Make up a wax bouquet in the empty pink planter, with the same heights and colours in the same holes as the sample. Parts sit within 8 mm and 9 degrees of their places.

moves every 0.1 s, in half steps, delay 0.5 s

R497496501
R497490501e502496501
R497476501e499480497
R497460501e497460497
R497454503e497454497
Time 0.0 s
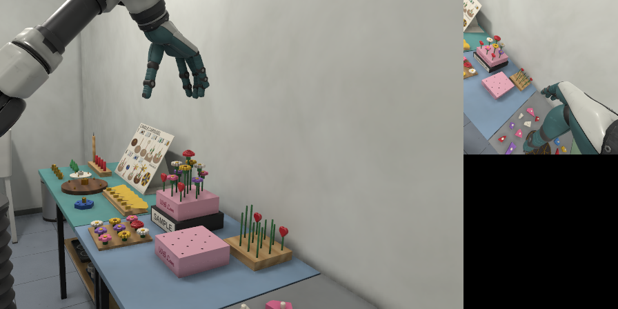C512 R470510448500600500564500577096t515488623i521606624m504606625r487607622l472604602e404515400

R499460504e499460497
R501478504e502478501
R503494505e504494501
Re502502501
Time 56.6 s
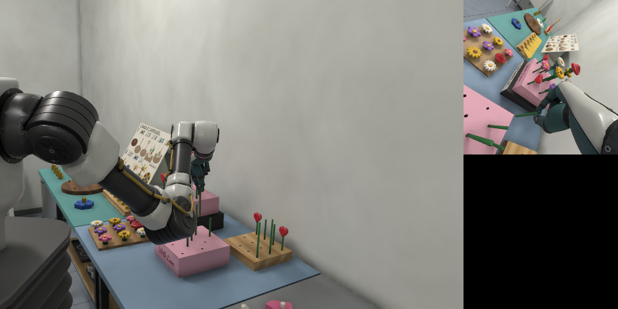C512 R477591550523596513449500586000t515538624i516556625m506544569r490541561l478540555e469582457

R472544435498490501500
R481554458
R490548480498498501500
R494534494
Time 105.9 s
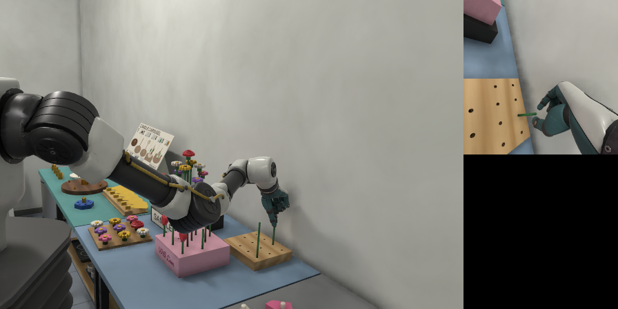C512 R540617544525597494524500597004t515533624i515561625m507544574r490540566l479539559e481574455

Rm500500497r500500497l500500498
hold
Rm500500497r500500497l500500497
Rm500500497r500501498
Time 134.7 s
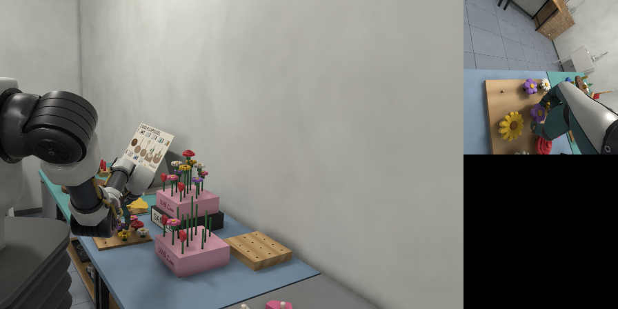C512 R411631561508597524405500530021t515521624i515571625m507543568r490540560l479539554e423587467

R524408501500522500500
R536426501500530500500
R546444502500536500500
R557456505500538500500
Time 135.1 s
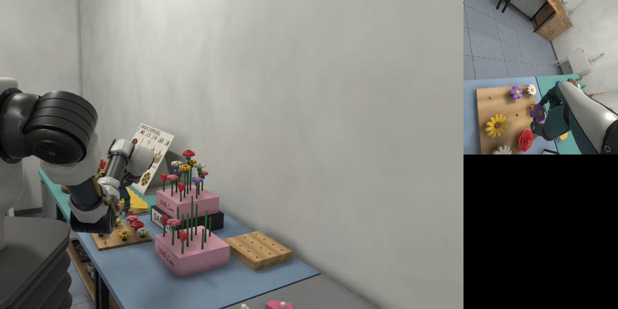C512 R410614561508597525405500530021t515522624i515571625m507544565r491540559l479540553e422585468

R564464505499538498500
R572468507499538498500
R579472505500538500500
R588476502502538499500
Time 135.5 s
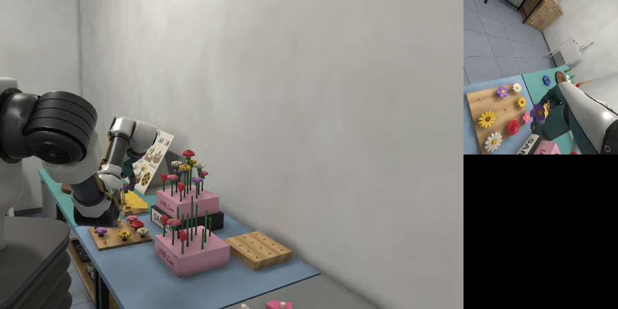C512 R417597562512597523412500547021t515522624i515571625m507544565r490541558l478541553e423582471

R595480498502538499500
R598482487500538500500
R596482473500538500500
R591482453499536498500
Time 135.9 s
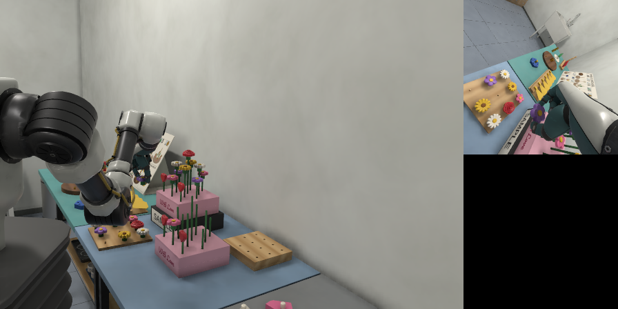C512 R432590563518597518428500570021t515522624i515571625m507544565r490541558l478541553e429581473

R579480434499534498500
R566480417500530500500
R554482408500524500500
R547486401499522498500
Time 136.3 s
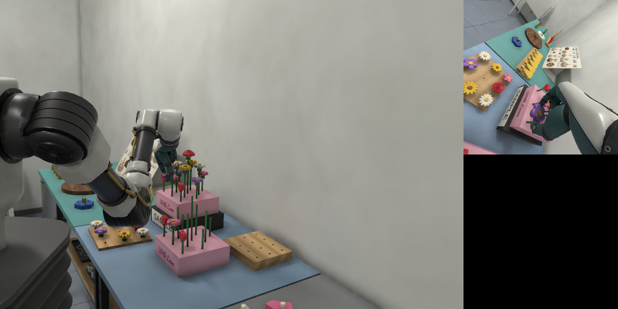C512 R456586561522597512455500589021t515522624i515571625m507544565r490541558l478541553e445582470

R541492399499520498500
R534500411500514500500
R528508428498510501500
R525512438498510501500
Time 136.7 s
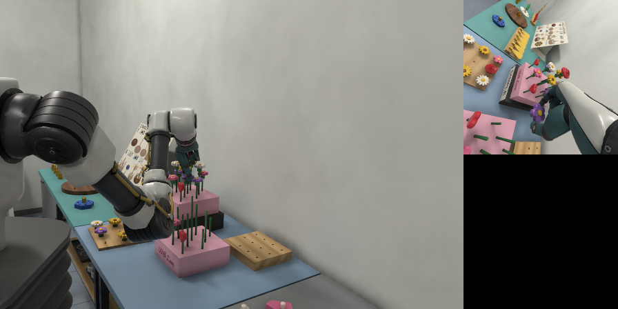C512 R472582544525597507476499597021t515522624i515571625m507544565r490541558l478541553e460586459

R517514454
R509518469500504500500
R506520480
R506522482498502501500
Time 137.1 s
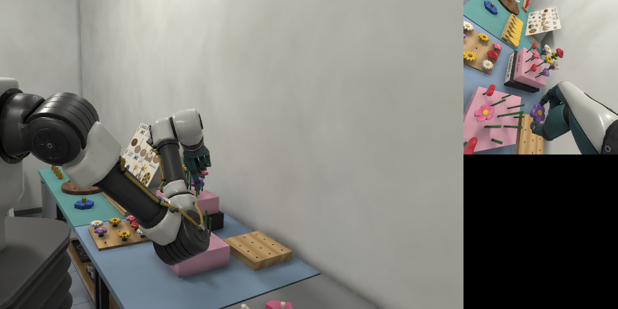C512 R479582527526596504486499599021t515522624i515571625m507544565r490541558l478541553e477586443

R508520483500504500500
R505526485500502500500
R501538490
R498546497
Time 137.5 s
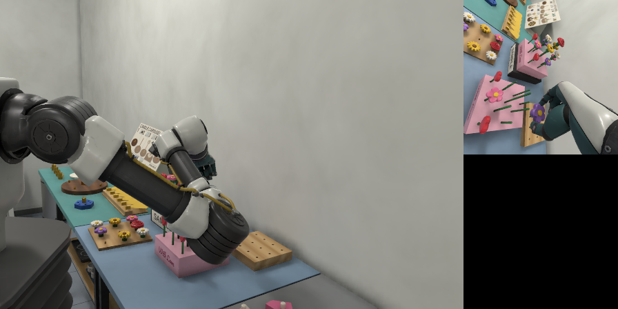C512 R483586518526596503491500600021t515522624i515571625m507544565r490541558l478541553e496573424

R497550499
R496542500
R497532499
R497518499
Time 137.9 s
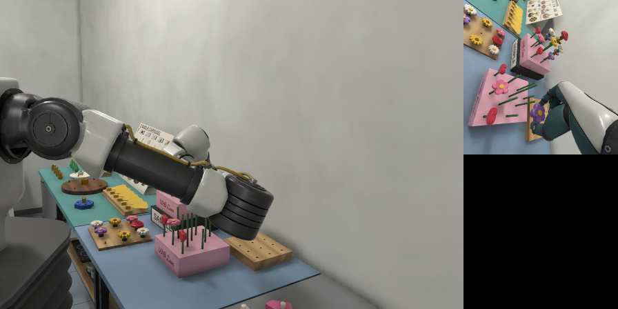C512 R485592514526596502492500600021t515522624i515571625m507544565r490541558l478541553e506557416

hold
R497498502500502500500
Rt499507499r500501499
hold
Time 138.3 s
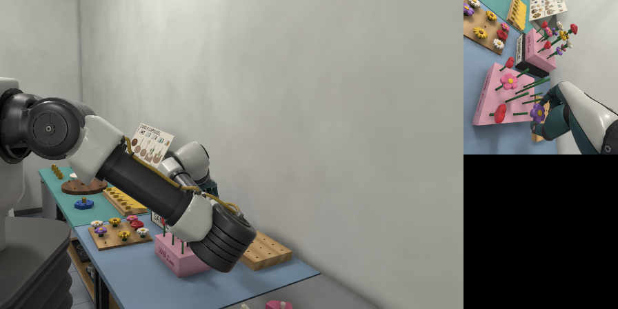C512 R485602513526597502492500600021t515522624i515571625m507544565r490541558l478541553e499571413

hold
hold
hold
R498498501
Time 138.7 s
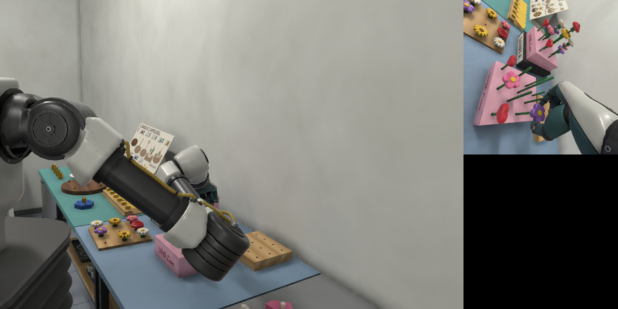C512 R485604513526597502493500600021t515521624i515571625m507544565r490541558l478541552e496575413

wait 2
R497496502
hold
R497500502
R495504503
R495506503
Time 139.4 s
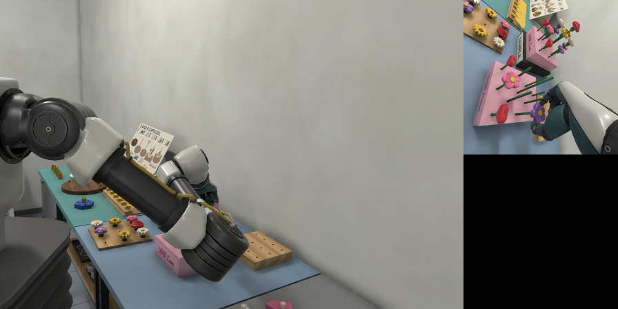C512 R485604513526597502493500600021t514521624i515571625m507544565r490542557l478541552e496575413

R497506502
R497508499
R497510499
R496510500t501508499
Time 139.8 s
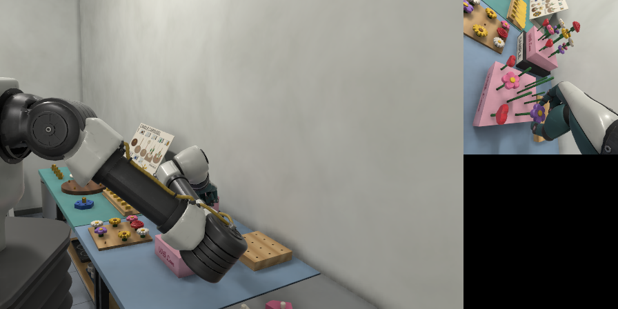C512 R485604514526597502493500600021t514521624i515571625m507544565r490542557l478541552e495576413

R496508500
R496506500
R498504501
R498502501
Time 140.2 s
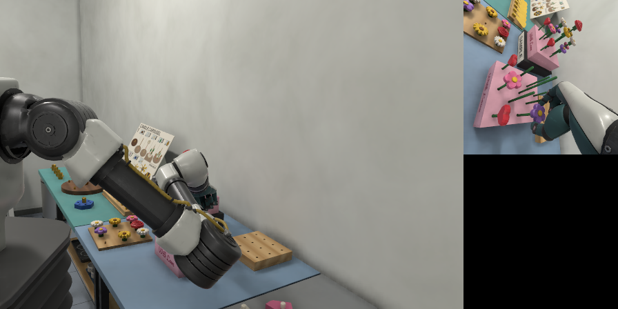C512 R485607514526597502493500600021t514521624i515571625m507544565r490542557l478541552e493579414

hold
hold
R497496499t501507499
Rt500503500i500497500
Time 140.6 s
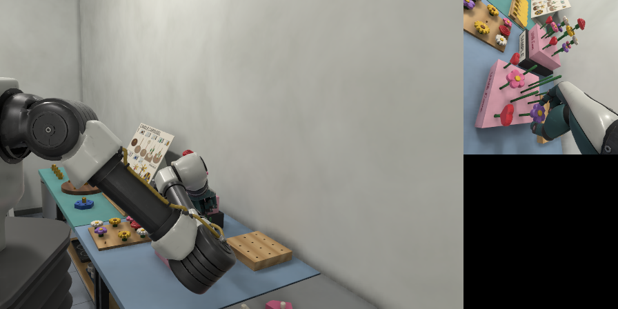C512 R485609514526597502493500600021t514521624i515571625m507544565r490542557l478541552e490582413

R497494502t500499500i500501500
R497492502t500498500i500503500
R497482499t500496500i500504500
R497466499t500493500i500507500m500499503r500500502l500500502
R497444499t500495500m500500506l500500503
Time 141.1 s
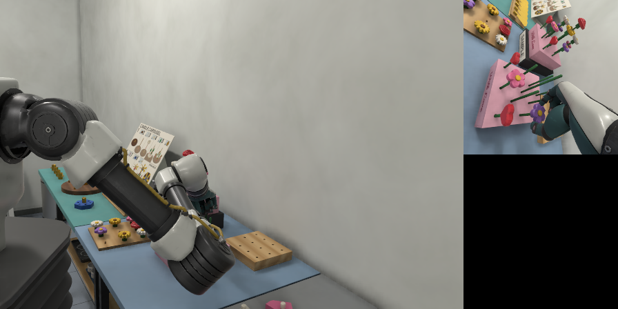C512 R485609514526597502493500600021t515521624i515571625m507544565r490542557l478541552e490582413

R497426502m500499507r500499506l500499503
R489418512500504504500m500500506r500499504l500500503
R478420521501508509500r500500504l500500502
R470444531502510511500r500500502l500500502
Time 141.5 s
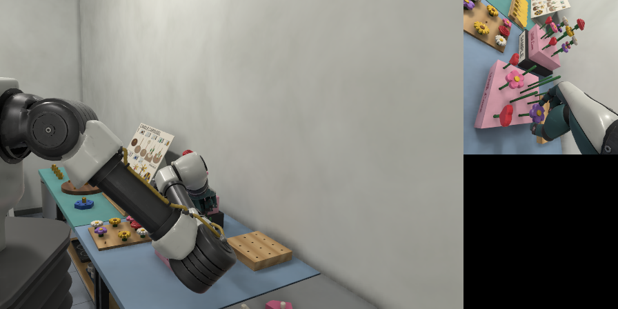C512 R485608514526597502493500600025t515519625i515574625m507544565r490542557l478541552e491581413

R466470535502510511500r500500502
R462484538503510512500m500500501
R460490541501512513500r500500502l501500501
R450502552503516517500r500499501
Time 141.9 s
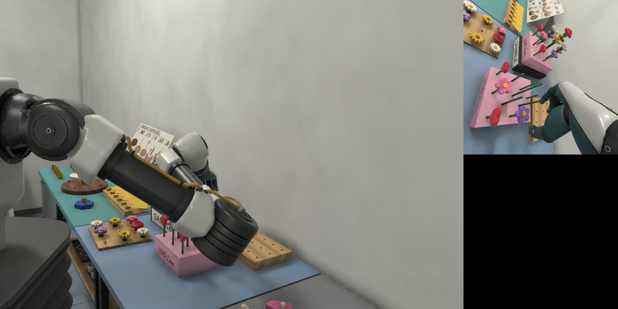C512 R484594515525597502494500600032t514514625i515579625m507543572r490541562l478540556e500569417

R436514563504520518500l501499501
R428522570503520520500
R425528572503518520500
R425530572504516518500l500499501
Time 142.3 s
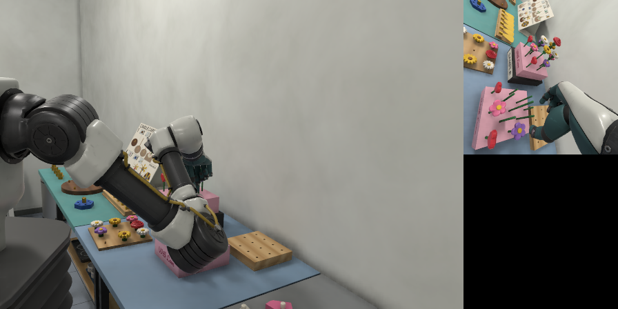C512 R476585523515599502503498600033t514514625i515580625m507544574r490541565l478540558e479587437

R427530571505516516500
R425530572504514514500
R425530572504512514500
R425530572503512512500
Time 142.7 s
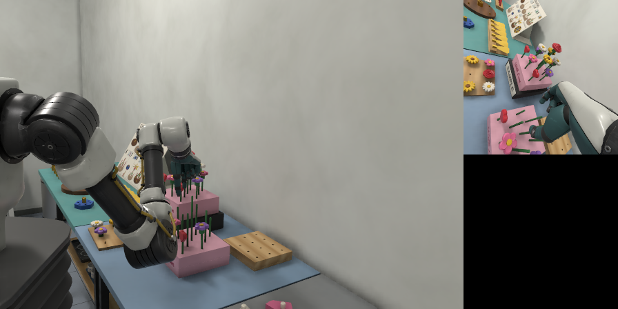C512 R464589535502600502515497599033t514514625i515580625m507544574r490540566l479540559e457593450

R425530572504512510500
R425534572504510510500
R428542570504508510500
R435552566504508510500
